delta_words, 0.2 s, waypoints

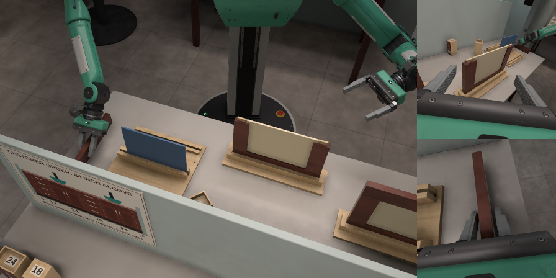R -444 1149 850, -23 71 -66, -94 0 33, 31. L 435 904 843, -90 24 -35, -36 0 93, 110. Base. Camera 1177, -1 79 62, 100 1 0

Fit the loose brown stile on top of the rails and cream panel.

R right 0 tipaway 0 close 31 L right 0 B500500500
